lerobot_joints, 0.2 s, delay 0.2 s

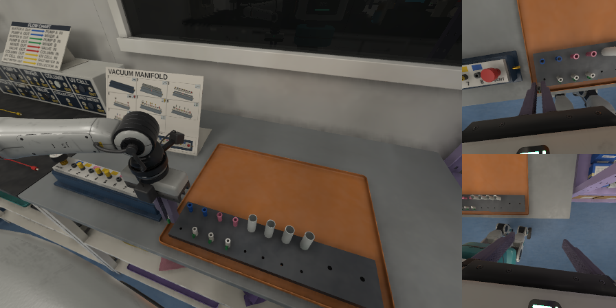R joints 4 133 27 109 -39 99 -148, 307 -316 404, 0 0 -100, 0 -100 0, 128. L joints 67 77 -76 135 -99 87 65, 314 298 79, 1 0 -100, 14 -99 0, 12. Torso joints 358. Base. Head 27 42. Camera 145 37 534, 66 34 -67, 45 -89 0
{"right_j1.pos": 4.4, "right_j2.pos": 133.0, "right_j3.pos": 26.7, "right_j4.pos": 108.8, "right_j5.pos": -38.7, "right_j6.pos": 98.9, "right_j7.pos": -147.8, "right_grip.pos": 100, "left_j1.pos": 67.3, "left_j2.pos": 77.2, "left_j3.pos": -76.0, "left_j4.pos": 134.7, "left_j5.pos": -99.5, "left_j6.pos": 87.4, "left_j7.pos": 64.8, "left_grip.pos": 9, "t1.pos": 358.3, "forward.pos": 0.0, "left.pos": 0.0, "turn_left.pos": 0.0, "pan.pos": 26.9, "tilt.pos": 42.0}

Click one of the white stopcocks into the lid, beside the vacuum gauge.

{"right_j1.pos": 4.4, "right_j2.pos": 133.0, "right_j3.pos": 26.7, "right_j4.pos": 108.8, "right_j5.pos": -38.7, "right_j6.pos": 98.9, "right_j7.pos": -147.8, "right_grip.pos": 100, "left_j1.pos": 68.3, "left_j2.pos": 94.9, "left_j3.pos": -71.9, "left_j4.pos": 131.8, "left_j5.pos": -91.0, "left_j6.pos": 86.0, "left_j7.pos": 45.1, "left_grip.pos": 0, "t1.pos": 358.2, "forward.pos": 0.0, "left.pos": 0.0, "turn_left.pos": 0.0, "pan.pos": 27.0, "tilt.pos": 42.0}
